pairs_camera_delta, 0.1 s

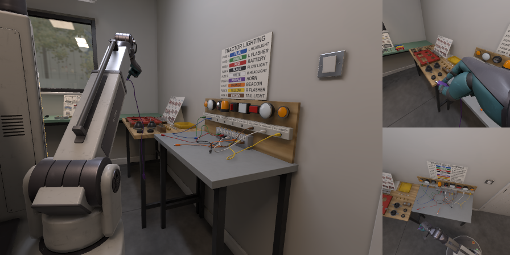R -346 -267 1021, -50 70 51, 50 -24 83, 0, tips 18 38 122, 17 60 122, 7 33 70, -8 29 65, -17 31 57. Base. Camera 1074, 2 -99 -17

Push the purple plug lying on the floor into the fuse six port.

position x=+0 y=-20 z=-3 thumb thumb_x=+1 thumb_y=+15 thumb_z=-6 index index_x=+2 index_y=-15 index_z=-5 middle middle_x=+0 middle_y=+0 middle_z=+0 ring ring_x=-1 ring_y=+0 ring_z=-1 little little_x=+0 little_y=+0 little_z=+1 | base forward=+0 left=+0 turn_left=+0.0
